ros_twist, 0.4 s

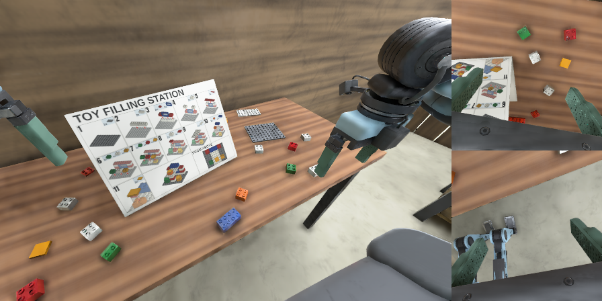R 362 -350 201, 1 0 -100, 0 -100 0, 110. L 474 214 286, 0 0 -100, 0 100 0, 110. Base. Head -20 42. Camera 224 -28 454, 70 -25 -67, -34 -94 0

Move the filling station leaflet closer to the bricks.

right_twist: {linear: {x: 0.000, y: 0.000, z: 0.000}, angular: {x: 0.00, y: 0.00, z: 0.00}}
right_gripper: {position: 0.110}
left_twist: {linear: {x: 0.047, y: -0.002, z: 0.081}, angular: {x: -0.10, y: 0.29, z: 0.66}}
left_gripper: {position: 0.071}
cmd_vel: {linear: {x: 0.000, y: 0.000}, angular: {z: 0.000}}
head: {pan: 0.00, tilt: 0.00}
